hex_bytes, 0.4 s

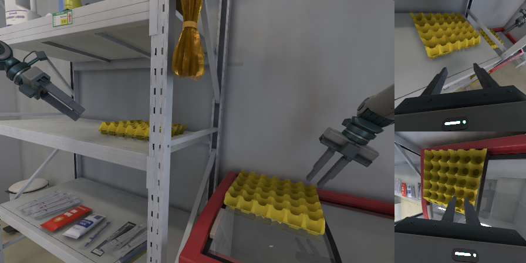R 400 217 556, -31 90 31, 83 42 -38, 24. L -426 50 640, 69 65 32, 64 -34 -69, 82. Camera 1112, 1 14 99, 100 -6 0

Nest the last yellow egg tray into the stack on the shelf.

8119EE92A7F8820837CF38008008008008008005B6
